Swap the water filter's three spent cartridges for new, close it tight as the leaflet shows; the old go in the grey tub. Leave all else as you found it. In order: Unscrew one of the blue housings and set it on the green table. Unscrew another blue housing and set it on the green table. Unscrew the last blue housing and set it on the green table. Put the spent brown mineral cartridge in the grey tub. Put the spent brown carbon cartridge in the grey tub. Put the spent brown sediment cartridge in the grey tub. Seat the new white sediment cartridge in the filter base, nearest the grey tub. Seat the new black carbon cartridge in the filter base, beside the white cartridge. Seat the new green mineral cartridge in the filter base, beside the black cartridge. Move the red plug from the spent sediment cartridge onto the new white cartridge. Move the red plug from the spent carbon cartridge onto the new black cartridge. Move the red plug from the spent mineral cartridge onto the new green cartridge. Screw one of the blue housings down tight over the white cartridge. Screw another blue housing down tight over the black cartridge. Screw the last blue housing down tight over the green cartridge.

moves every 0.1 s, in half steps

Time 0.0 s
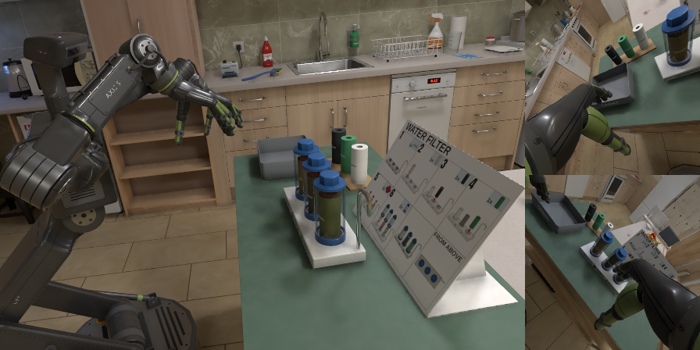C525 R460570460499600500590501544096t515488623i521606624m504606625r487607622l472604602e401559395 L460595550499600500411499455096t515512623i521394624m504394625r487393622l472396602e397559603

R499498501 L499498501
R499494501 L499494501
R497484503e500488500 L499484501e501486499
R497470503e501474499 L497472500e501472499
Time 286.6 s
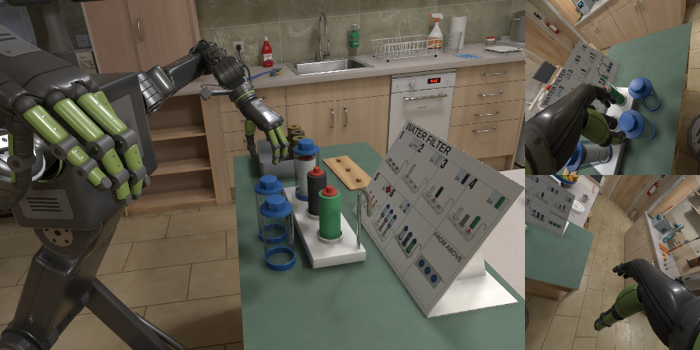C525 R455534327499600501598501480096t515488623i521606624m504606625r487607622l472604602e369524311 L494590470500600500423500563058t515490625i524417625m506416625r490459566l478461559e452540559

hold
L501498501
L503500503
hold
hold
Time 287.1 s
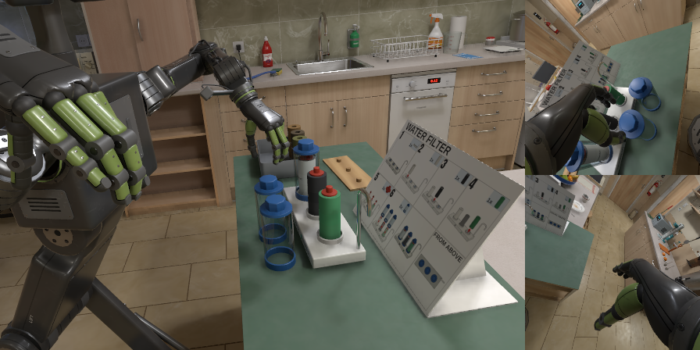C525 R455534327499600501598501480096t515488623i521606624m504606625r487607622l472604602e369524311 L494590470500600500423500563058t515490625i524417625m506416625r490459566l478461559e452540559

hold
L499510501
L499520501
L499536501
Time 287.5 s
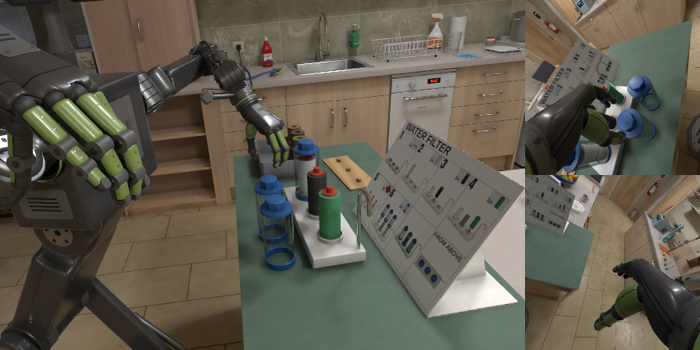C525 R455534327499600501598501480096t515488623i521606624m504606625r487607622l472604602e369524311 L494592470500600500423500563058t515490625i524417625m506416625r490459566l478461559e452541559

L499546501
L497550500
L499546501
L499536501
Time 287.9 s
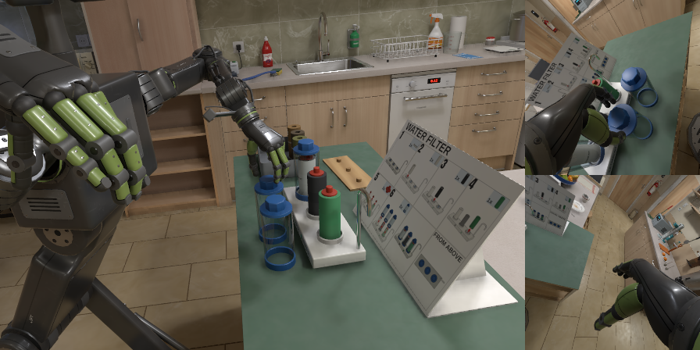C525 R455534327499600501598501480096t515488623i521606624m504606625r487607622l472604602e369524311 L493604470500600500423500563058t515490625i524417625m506416625r490459566l478461559e453544559

L500524500
L500512500
hold
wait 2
Lt500495500i500505500m500505500
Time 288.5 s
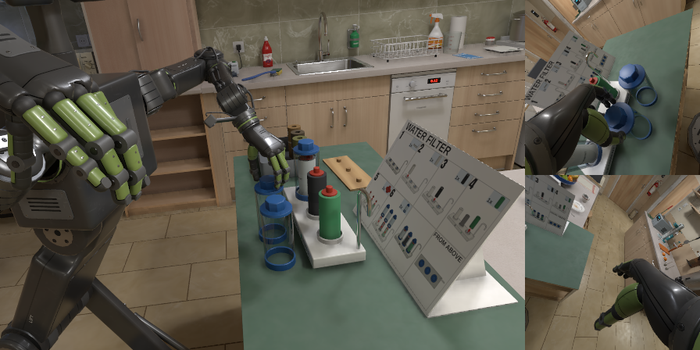C525 R455534327499600501598501480096t515488623i521606624m504606625r487607622l472604602e369524311 L493606470500600500423500563058t515490625i524417625m506416625r490459566l478461559e454545559

hold
Li500505500m500505500
L501498501500498500500t500496500i500505500m500505500
Lt500496500i500505500m500505500
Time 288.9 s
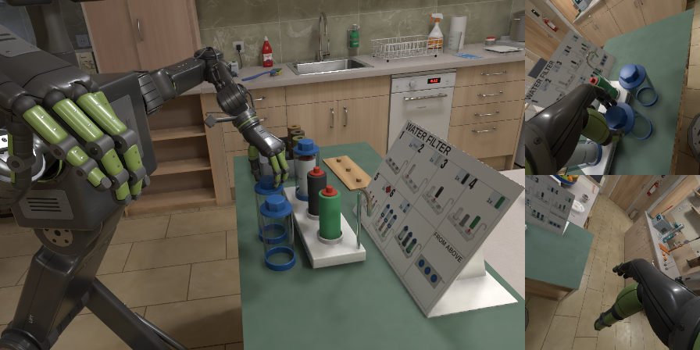C525 R455534327499600501598501480096t515488623i521606624m504606625r487607622l472604602e369524311 L494606470500600500422500563048t515485625i524423625m506422625r490459566l478461559e454545559

Lt500496500i500505500m500505500
Lt500496500i500505500m500505500
Lt500496499i500502499m500502499
Lt501483497i499507499m500506498r500500498l500500498
Lt502472492i499512497m500511496r500500497
Lt503469491i498515497m499514496l501500497
L499498501t503469491i498517496m499516495r500500497
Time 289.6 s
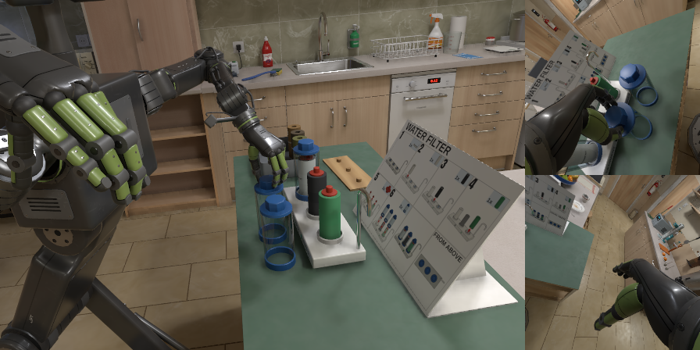C525 R455534327499600501598501480096t515488623i521606624m504606625r487607622l472604602e369524311 L494606470500600500422500563039t515480624i524426625m506426625r490460563l479461557e454545559

L499496501i498518496r500500497l501499498
L499484501l501499498
L500468500500498500500i498517496r500500497l500500498
L500448500500490500500l500500498
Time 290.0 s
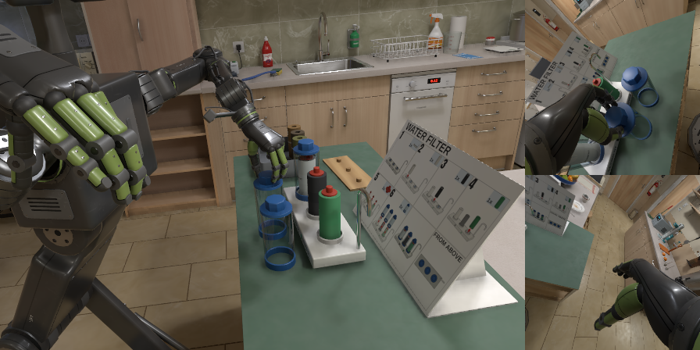C525 R455534327499600501598501480096t515488623i521606624m504606625r487607622l472604602e369524311 L494602470500600500421500561039t515480624i524427625m506427625r490460560l479460554e453544559

L500428500499482501500
L503406500500474503500r500499497l500499498e508460491
L499388501501464501500e514444486
L494380500500460500500e515434476
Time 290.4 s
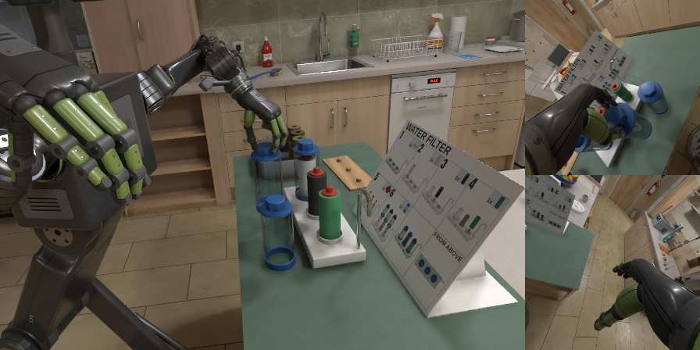C525 R455534327499600501598501480096t515488623i521606624m504606625r487607622l472604602e369524311 L494580471500600499409500542039t515480624i523427625m505427625r490459557l478459552e455536557

L497380500500460500500t502469491r500499499l500499499e514428472
L510380504500456500500
L525388508501454501500
L561422518501454501500r499499499l500500499
